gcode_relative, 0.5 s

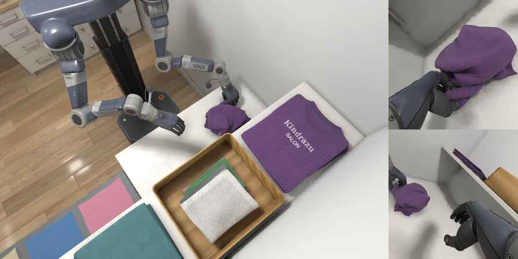R 525 -3 262, 20 17 -96, 74 62 26, 40, tips 15 19 124, 21 75 126, 4 74 125, -12 75 122, -27 77 109. L 484 374 28, 0 0 -100, -100 -7 0, 13, tips 17 -38 120, 21 -64 123, 4 -69 124, -12 -69 122, -28 -71 109. Base. Camera 920 -181 1286, -30 22 -93, 59 81 0

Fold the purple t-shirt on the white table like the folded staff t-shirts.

T1 G91 G1 X0.0 Y0.0 Z0.0 A0.0 B0.0 C0.0 S40.3
T2 G91 G1 X0.0 Y0.0 Z0.0 A0.0 B0.0 C0.0 S0.4
T2 M100 (thumb) -0.1 -5.6 -0.7
T2 M100 (index) 0.0 5.5 -0.9
T2 M100 (middle) 0.0 6.7 -0.6
T2 M100 (ring) 0.0 6.3 0.0
T2 M100 (little) -0.1 6.3 0.1
